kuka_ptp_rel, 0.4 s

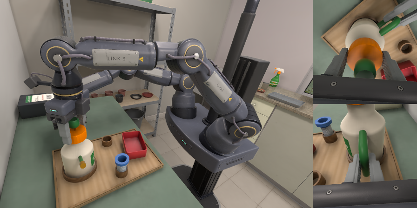R joints 7 77 22 38 26 79 75, 642 14 78, -16 91 -37, 99 17 0, 13. L joints -30 61 -42 41 16 88 153, 630 90 168, 0 0 -100, -53 -85 0, 58. Torso joints 507. Base. Camera 587 490 471, -41 -79 -46, -91 40 13

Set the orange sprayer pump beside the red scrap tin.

R: GRIP(6.9)
L: PTP_REL {A1 0.96, A2 -0.33, A3 1.03, A4 -5.50, A5 -1.02, A6 5.29, A7 -4.81}
L: GRIP(52.0)
